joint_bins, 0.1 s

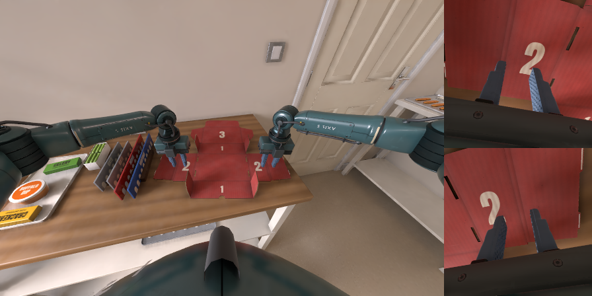R joints 88 38 -101 88 -89 76 -131, 509 -185 33, 0 4 -100, 0 -100 -4, 33. L joints 84 36 -94 87 -93 80 -129, 512 169 34, 0 -5 -100, 0 -100 5, 33. Torso joints 400. Base. Head 0 42. Camera 113 0 475, 74 0 -67, 0 -100 0

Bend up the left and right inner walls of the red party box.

128 132 129 128 130 128 123 110 128 131 129 127 129 128 124 110 128 128 128 128 128 128
